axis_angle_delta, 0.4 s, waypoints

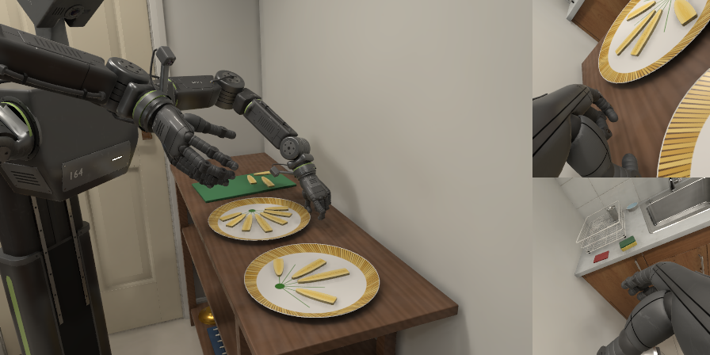R 533 -125 1206, 73 53 -43, 47 -85 -25, 81, tips 13 -10 103, 18 89 104, 3 90 105, -11 90 102, -24 88 86. L 483 397 866, 8 9 -99, -77 64 -1, 26, tips 13 -13 90, 13 -67 91, 5 -37 62, -8 -34 56, -18 -33 50. Base. Camera 851 -660 1379, -41 85 -33, 90 43 -3

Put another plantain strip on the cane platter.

right position: 0.0 -0.1 -0.1; rotation: 0.18 -0.54 -0.82 0.1
left position: -10.4 13.1 -0.1; rotation: -0.07 0.05 1.00 29.4; gripper: 2.7; thumb: 0.0 0.0 0.0; index: 0.0 0.0 0.0; middle: 0.0 0.0 0.0; ring: 0.0 0.0 0.0; little: 0.0 0.0 0.0
base: 0.0 0.0 0.0
